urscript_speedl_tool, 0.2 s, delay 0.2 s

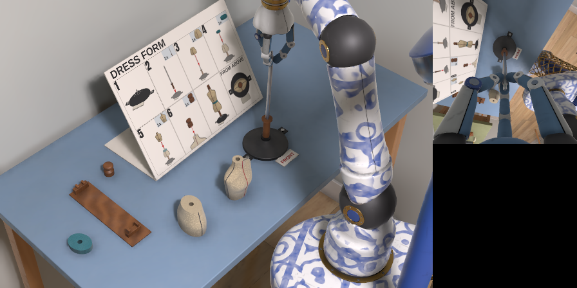R 130 1005 1317, 1 100 0, 62 -1 -79, 5, tips 0 -11 147, 9 6 146, -9 5 146. Base. Camera 1288, 0 70 72, 100 0 0

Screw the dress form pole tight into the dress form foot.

speedl(in_tool([0.003, 0.003, 0.003, -0.02, 0.02, -2.07]), a=5)
rq_move(234)
set_thumb([0.000, -0.015, 0.002])
set_index([0.014, 0.007, 0.004])
set_middle([-0.008, 0.009, 0.001])
set_base([0.000, 0.000, 0.00])
